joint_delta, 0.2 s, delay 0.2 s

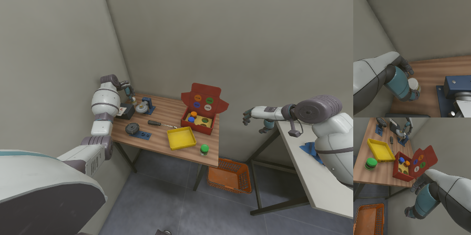R joints 52 48 -35 114 64 -73 -22, 661 -200 206, 22 -12 -97, 47 88 0, 56, tips 22 20 153, 30 96 155, 6 97 154. L joints 44 32 20 68 27 -71 4, 765 688 85, 11 -21 -97, -87 -49 0, 56, tips 21 -20 154, 29 -96 155, 6 -97 154. Torso joints 542. Base. Head 22 46. Camera 138 30 681, 65 26 -72, 37 -93 0

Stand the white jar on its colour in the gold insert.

R500500500500500500500501t500500500i500501500m500500500 L496497500489500515495487t500493500i500508500m500506500 B500500500
